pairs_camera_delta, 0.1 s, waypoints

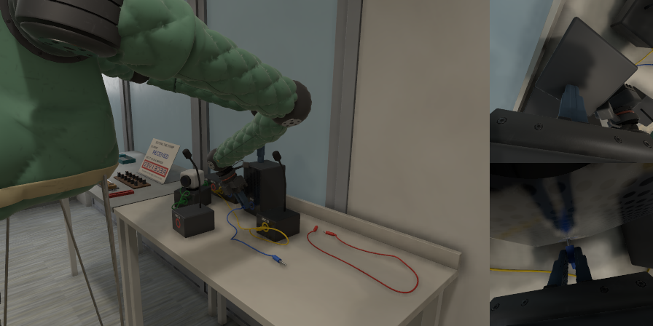R 2 163 1382, 49 84 23, 55 -9 -83, 13. L 64 -14 1417, 0 97 24, -55 20 -81, 0. Base. Camera 539, 0 -97 -24

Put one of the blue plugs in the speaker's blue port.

R: position x=+13 y=-1 z=+8 rotation rx=-0.2 ry=+0.4 rz=-0.7 grip=-12 | L: position x=-2 y=+15 z=+3 rotation rx=+0.0 ry=-0.3 rz=+0.0
